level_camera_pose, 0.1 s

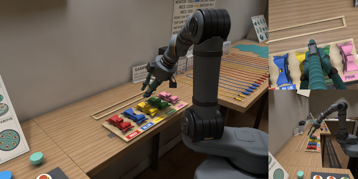R 61 439 910, -38 85 37, 28 -28 92, 31. Base. Camera 1383, 0 43 91, 100 0 0
R515610478462585537528472592031 B500500500

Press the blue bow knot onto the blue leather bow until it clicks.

R509609466462585537529473592026
